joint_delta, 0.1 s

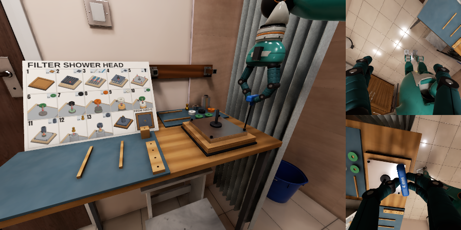R joints -41 72 60 125 91 -99 -149, 203 -521 162, 2 1 -100, -94 35 -1, 10, tips 0 -14 145, 12 13 146, -12 15 146. L joints 123 76 -67 115 -54 104 -17, 342 184 389, 0 0 -100, 0 -100 0, 126, tips 0 75 145, 12 -74 147, -12 -74 147. Torso joints 465. Base. Head -52 22. Camera 165 -73 251, 58 -73 -37, -78 -62 0

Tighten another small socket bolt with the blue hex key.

R499497496493495503492490t500519491i500488495m500479490 B500500500
